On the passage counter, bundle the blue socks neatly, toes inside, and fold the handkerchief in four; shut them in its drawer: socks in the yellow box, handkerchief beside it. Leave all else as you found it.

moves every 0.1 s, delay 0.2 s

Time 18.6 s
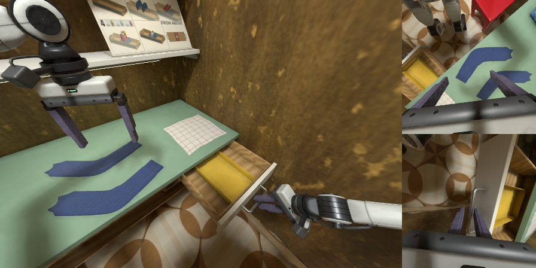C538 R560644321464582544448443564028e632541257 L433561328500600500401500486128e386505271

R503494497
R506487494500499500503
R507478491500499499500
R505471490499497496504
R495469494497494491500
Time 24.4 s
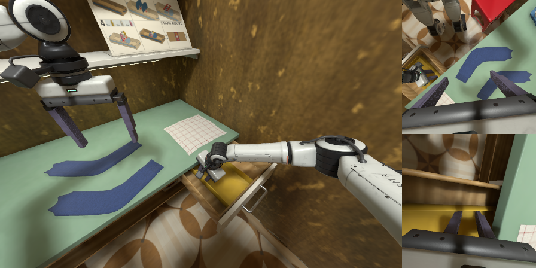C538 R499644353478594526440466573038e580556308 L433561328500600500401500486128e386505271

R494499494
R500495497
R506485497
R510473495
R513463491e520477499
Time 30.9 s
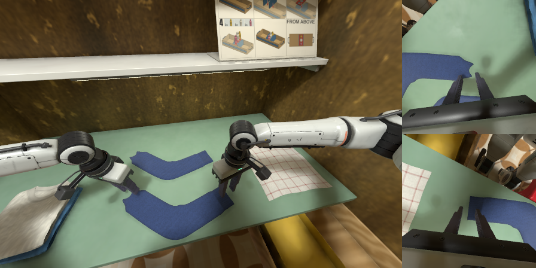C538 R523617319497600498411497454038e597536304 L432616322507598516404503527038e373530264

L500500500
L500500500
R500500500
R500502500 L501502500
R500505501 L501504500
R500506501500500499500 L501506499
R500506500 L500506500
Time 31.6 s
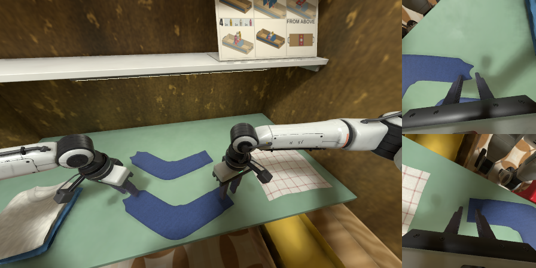C538 R523618318497600499412497453038e597537303 L432617321507598516404503526038e373530263

R500505500 L500505500499500500500
R500505500 L501505500
R500506500 L500506500
R500500500 L499500500
hold
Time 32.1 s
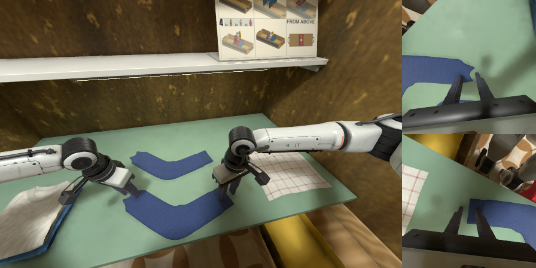C538 R523620318498600499412498453038e596538304 L433620321507599515404503526038e373531264

L500500500
hold
hold
hold
R500501500500499500500 L500501500501500501500
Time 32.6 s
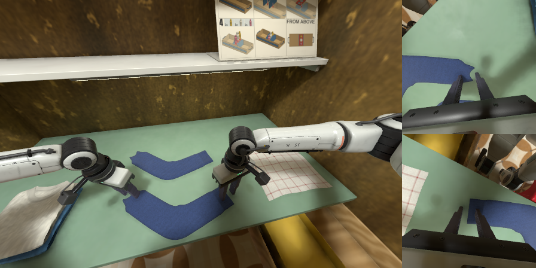C538 R523620318498600499412498454038e596538304 L433620321507599515404503526038e373531264

R500502501 L500502500
R500503500 L500503500
R500503500500500500490 L500503500500500500489
R499503500 L501503499
R498503499500500500478 L502503499500500500478
R497503498 L503503498
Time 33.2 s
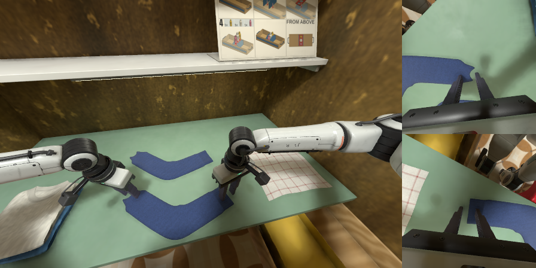C538 R523620318498600499412497453038e596539304 L433620321507598516404502526038e373531264

R497503498500500500474 L503504498500499501474
R497504498 L504504498
R497504498 L503504497499500500500
R496504497 L504504497
R496504497 L504504497
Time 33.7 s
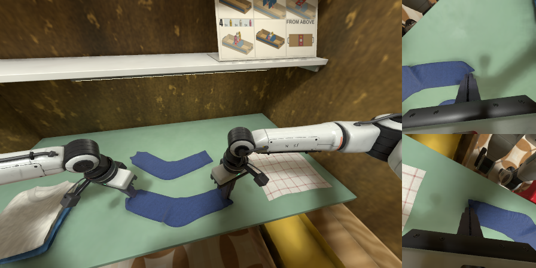C538 R521620318497600499412497453003e596539304 L434620320506598517403502526002e374531265

R497504498
hold
hold
hold
hold
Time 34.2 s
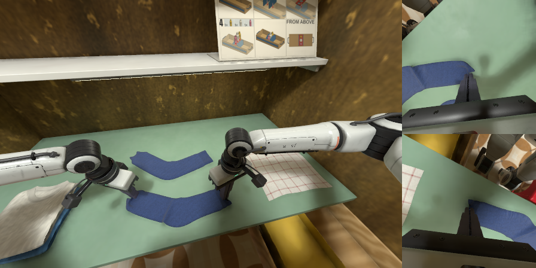C538 R520620317497600499412497452003e594539305 L436620320506598516403502526002e374532265

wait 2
R498497501500500500500 L500497501
R496488504 L500488504500500500500
R493475508 L500475509
R490466512501501500500 L500467513501500500500
R487467520502501500500 L497466521502501499500
R485471527503501501500 L493470527503501499500e503487502
R483476534504501502500 L489477533504501500500e504489504
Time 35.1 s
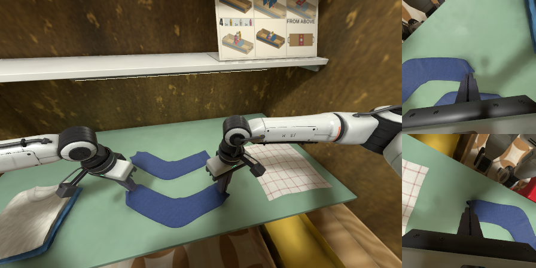C538 R517610320497600500412497453003e592534306 L436610323507598517403502526002e374528265

R483483538505501502500 L487483538505501500500e505495506
R483495539505501501500 L486494540506500499500e505501507
R483506538505501501500 L486505539506500499500
R483512537505501502500 L486513538505501500500
R484516537505501502500 L487516537504501500500
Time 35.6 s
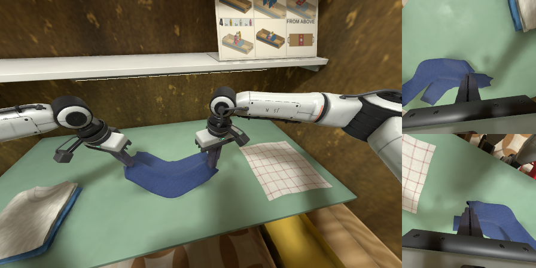C538 R508599339495600506411499455003e583530310 L430599342509597524404502528002e377524268

R489519536504501501500 L489518535504500500500
R494520533503501501500 L491520533504500500500
R499520531503500501500 L494520531
R502520528502500501500 L496520528502500500500e517510517
R502516521 L498516521
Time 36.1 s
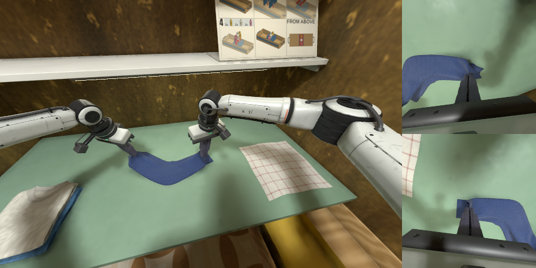C538 R502608359493599513410500456003e572535313 L424608362510595530404501529002e383531276

R502511514 L498511513
R501505507502500500500 L499505506
hold
hold
hold
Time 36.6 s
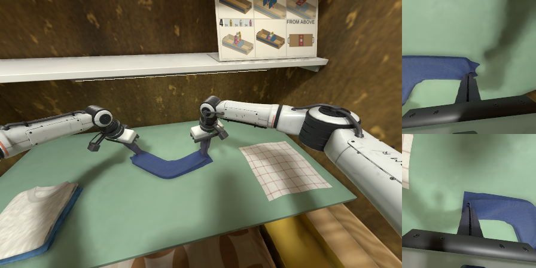C538 R503616369492599515410500456003e567539314 L423615371510594532404500529002e390536281

hold
R501502499500500500513 L505494497
R502504499500500500522 L512488494
R504505499 L520481489500498500500
R505505500 L527477485500496500500
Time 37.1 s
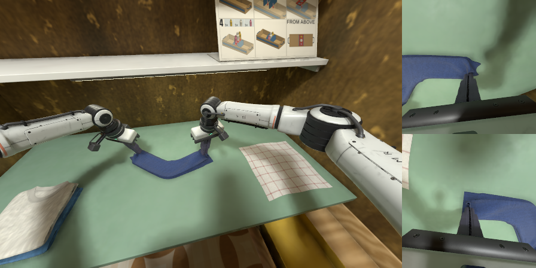C538 R503616368492598516410500456003e568540314 L424613371510594532404500529002e389535281

R504503501 L532479482500493500500
R504500502 L534483480500489500500
R505500503 L536487480500487500500e510484506
R507499504 L537491483499486499500e516485510
R510496505 L538499488499486499500
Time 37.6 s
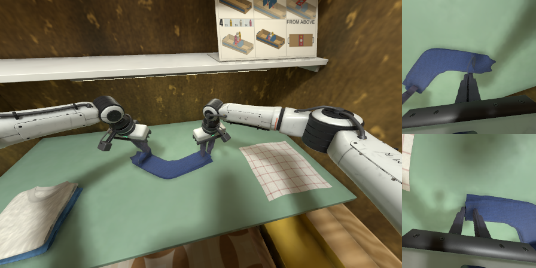C538 R505618369492599516410500456025e569540313 L440603361505594534401499516002e389528281

R512491506500500500515 L540507493500485500500
R513483503 L540513497500486500500
R515475500500500500532 L537516499500487499500
R523476496 L531519500501491499500
R531482492 L524521500501495500522
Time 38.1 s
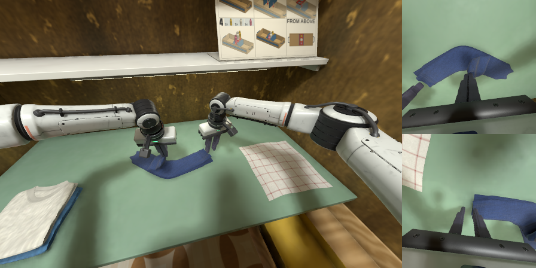C538 R512612371492598516410500456035e573538313 L462605356496594534401500489002e403524289

R529488492 L518522500e519509508
R521493493 L514520500
R510497496 L511514500
L509507500
L507502500
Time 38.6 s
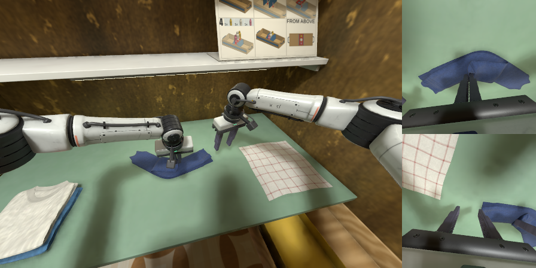C538 R525604367492598516410500456057e587534309 L473616356494594534402500482014e416530295

L506500500
L509499500
L513497500
L513489500
L507481501500501500504
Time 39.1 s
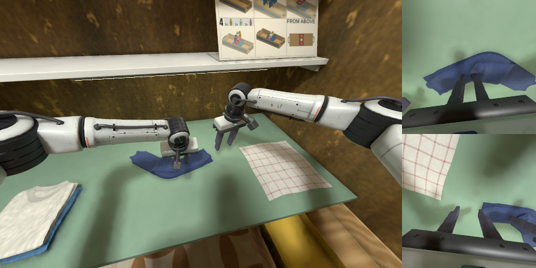C538 R525604367492598516410500456057e588534308 L478616356494594534402500482024e420531296

L488480504500506500500
L467484508500511500508e468489490
L451491511500515500500e456493484
L443497512499517500503e453501480
L440499513499518500500e456504478
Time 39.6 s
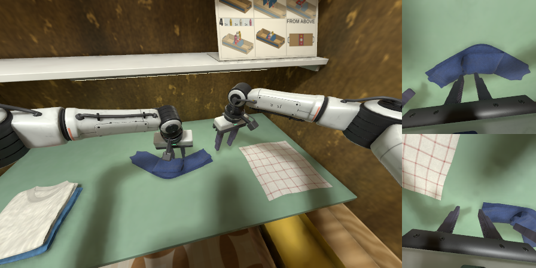C538 R525604367492598516410500456057e587534308 L471608358498594535400500494032e415527294

L439500513500518500503e461505477
Re499496500 L439500513500518500500
L441502513500518500500
L446508514500514501500
L453515515501509501500
